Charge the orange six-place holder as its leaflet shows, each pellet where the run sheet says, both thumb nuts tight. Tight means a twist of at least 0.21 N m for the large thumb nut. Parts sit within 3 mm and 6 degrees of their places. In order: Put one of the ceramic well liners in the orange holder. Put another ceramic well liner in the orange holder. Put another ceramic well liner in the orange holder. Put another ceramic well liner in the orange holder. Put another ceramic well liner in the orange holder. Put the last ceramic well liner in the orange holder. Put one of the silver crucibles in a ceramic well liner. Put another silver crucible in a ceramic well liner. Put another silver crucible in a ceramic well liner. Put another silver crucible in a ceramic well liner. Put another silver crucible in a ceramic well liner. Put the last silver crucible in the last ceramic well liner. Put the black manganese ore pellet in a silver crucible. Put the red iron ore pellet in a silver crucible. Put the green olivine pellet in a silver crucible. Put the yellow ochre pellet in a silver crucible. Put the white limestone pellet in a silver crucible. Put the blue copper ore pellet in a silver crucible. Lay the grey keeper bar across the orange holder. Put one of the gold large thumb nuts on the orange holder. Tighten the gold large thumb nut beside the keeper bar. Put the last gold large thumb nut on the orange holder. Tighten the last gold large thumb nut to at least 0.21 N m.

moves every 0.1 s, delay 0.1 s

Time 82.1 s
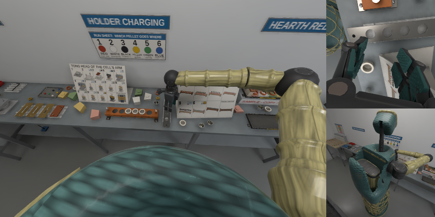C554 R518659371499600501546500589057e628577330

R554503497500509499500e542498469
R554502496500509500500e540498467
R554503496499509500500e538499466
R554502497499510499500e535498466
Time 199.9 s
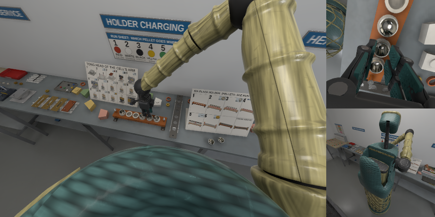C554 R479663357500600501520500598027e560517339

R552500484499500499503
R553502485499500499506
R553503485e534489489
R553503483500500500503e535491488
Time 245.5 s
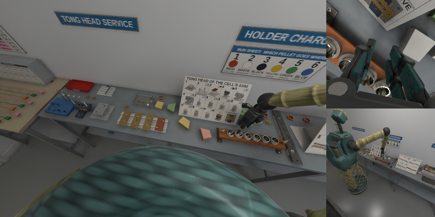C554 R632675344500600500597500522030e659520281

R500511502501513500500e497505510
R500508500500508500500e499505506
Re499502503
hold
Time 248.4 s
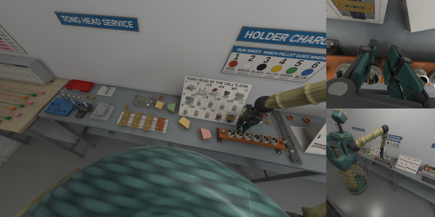C554 R628677340500600500592500462024e651514288

R499504500
R499504500
R499504500
R500504500
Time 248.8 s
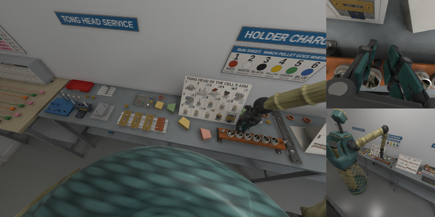C554 R628679340500600500592500462024e651516289

hold
hold
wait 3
R499500500
hold
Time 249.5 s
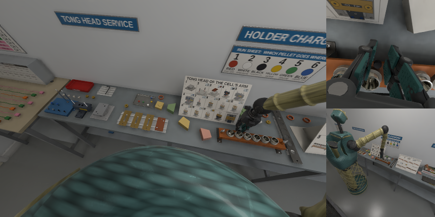C554 R628680340500600500592500461024e651516290

hold
R499499500
hold
R499499500500500500489
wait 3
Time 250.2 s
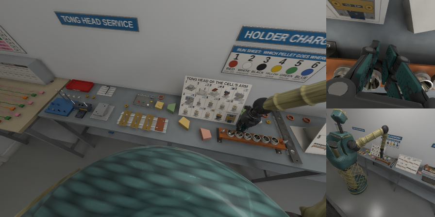C554 R628680340500600500592500461015e651516290

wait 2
R499490500
R500480499e503489485
R501476498e504486481
R503479495e505488481
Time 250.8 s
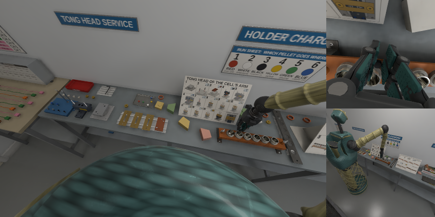C554 R628675340500600500592500461015e651513286

R509486488e507491480
R515495481e509495479
R517501479e510499481
R514504482e508501486
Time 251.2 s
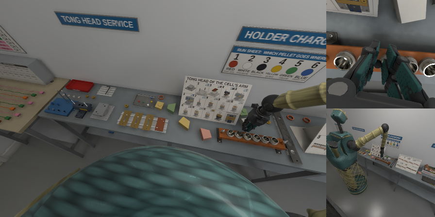C554 R633670334500600500592500462015e655509276

R508509488e505504496
R503511495500500499500e501506505
R501508499e499504506
hold
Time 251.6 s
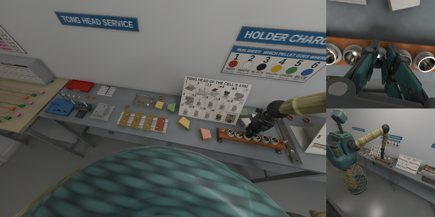C554 R636673330500600500592500462015e656511276

hold
hold
R498499501
R498499502500500500513
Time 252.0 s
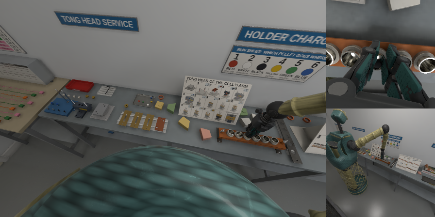C554 R636674330500600500592500462015e656511276

hold
hold
hold
R499500500
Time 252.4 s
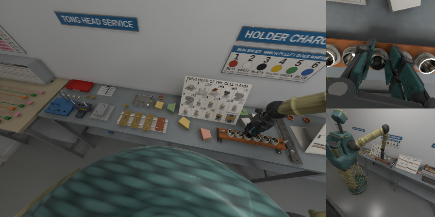C554 R636673330500600500592500462029e656511276

hold
hold
hold
R497490501
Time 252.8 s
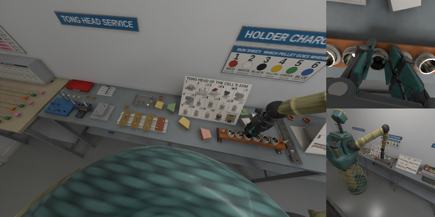C554 R636674330500600500592500462029e656511276

R494481503
R486478506
R478481509e491488503
R468485514e486490513
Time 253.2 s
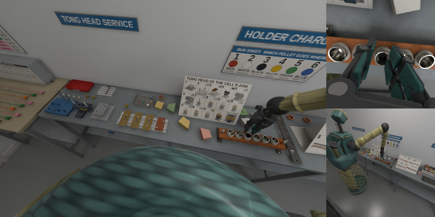C554 R632666332500600500592500462029e654507275

R461489518e479490523
R455493521500499500500e474492531
R450496522e472494535
R449498522e470497536
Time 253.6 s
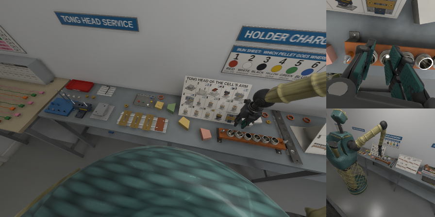C554 R612662341501600500593499462029e642502288

R449500522e468499536
R450501522e467500535
R449502522500499501500e467502534
R449502522e467503531
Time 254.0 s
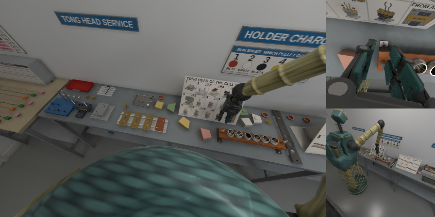C554 R590662350501600499593499463029e627501304

R449502523501499500500e466505530
R450502523
R450502522
R449502522500499501500e468508525
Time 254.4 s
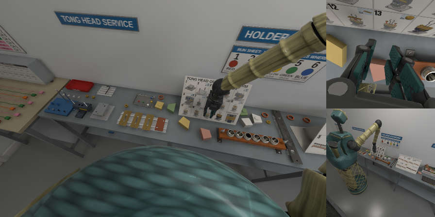C554 R568663360501600500593499463029e610503317

R450502522e470510523
R451502522e470509521
R450502522501499501500e469510520
R450502522e468511519
